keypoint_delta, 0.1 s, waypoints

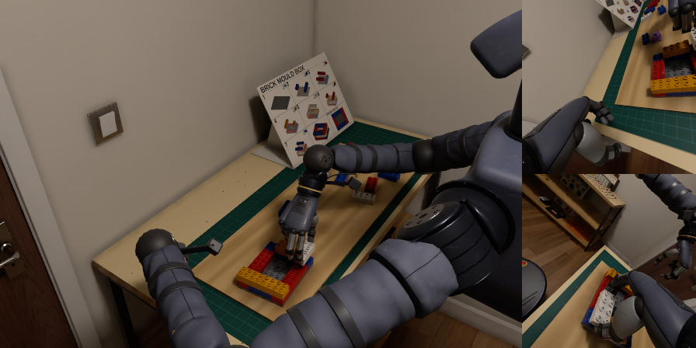R 73 770 835, 0 100 0, -52 0 -85, 58, tips 15 8 125, 24 81 125, 6 81 125, -10 43 56, -22 41 51. L -205 747 715, 0 100 0, 12 0 -99, 42, tips 15 -18 124, 23 -75 125, 7 -75 125, -10 -40 66, -21 -39 60. Camera 852, -2 55 84, 100 4 0

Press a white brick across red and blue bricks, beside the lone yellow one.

R494512502500501481513500507t502532495i498482497m499484496r500499500l501499501 L500500500500500505502500496t500500500i500500500m500499499r500500499l500500500
